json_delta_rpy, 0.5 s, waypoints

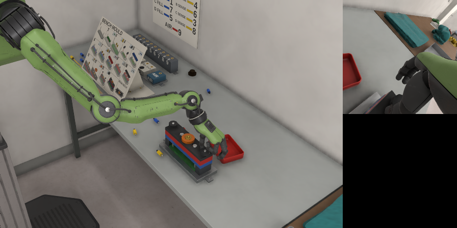R 536 -542 119, -1 1 -100, 36 -93 -1, 57, tips 18 8 125, 24 80 126, 6 80 125, -10 40 66. Base. Camera -232 -1293 1085, 49 63 -60, 80 -60 2

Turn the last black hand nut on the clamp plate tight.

{"arm": {"position": {"x": 8.2, "y": -22.2, "z": 0.8}, "rotation": {"roll": -0.1, "pitch": -0.1, "yaw": 0.2}, "grip": 0.41, "thumb": {"thumb_x": -5.6, "thumb_y": 17.5, "thumb_z": -1.8}, "index": {"index_x": 0.0, "index_y": -0.5, "index_z": 0.0}, "middle": {"middle_x": 0.0, "middle_y": 0.1, "middle_z": 0.0}, "ring": {"ring_x": 0.0, "ring_y": 0.2, "ring_z": -0.3}}, "base": {"forward": 0.1, "left": 0.0, "turn_left": -0.1}}
